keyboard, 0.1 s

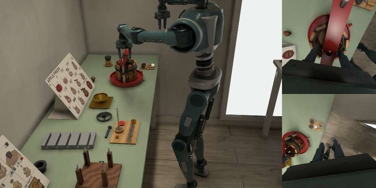R 141 645 2099, 0 100 1, 89 -1 46, 31. L -142 780 1868, 0 100 3, 99 0 -11, 62. Base. Camera 973, -2 51 86, 100 4 0

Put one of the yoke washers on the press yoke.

R> a7 f17 s1 i2 e2 j1 L> a2 r14 s4
